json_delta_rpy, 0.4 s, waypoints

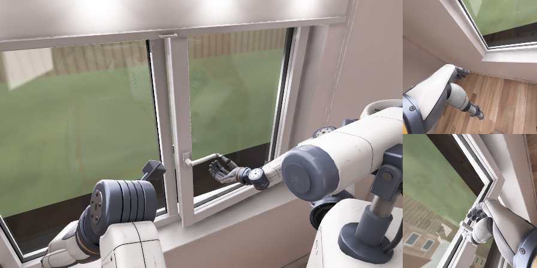R 442 -467 1310, 85 -43 31, 26 -18 -95, 33, tips 15 22 124, 21 71 125, 4 71 126, -12 71 122, -27 74 109. L 466 185 1517, 0 0 -100, -100 0 0, 96, tips 15 12 123, 21 -106 124, 4 -106 125, -13 -107 122, -28 -104 102. Camera 203 368 1923, 30 -82 -49, -94 -34 -1

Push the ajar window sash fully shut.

{"right": {"position": {"x": 27.2, "y": -13.0, "z": 3.7}, "rotation": {"roll": 0.0, "pitch": 0.0, "yaw": 0.1}, "thumb": {"thumb_x": 0.7, "thumb_y": 0.8, "thumb_z": 0.4}, "index": {"index_x": 0.0, "index_y": -0.6, "index_z": 0.1}, "little": {"little_x": 0.1, "little_y": -0.1, "little_z": 0.0}}}
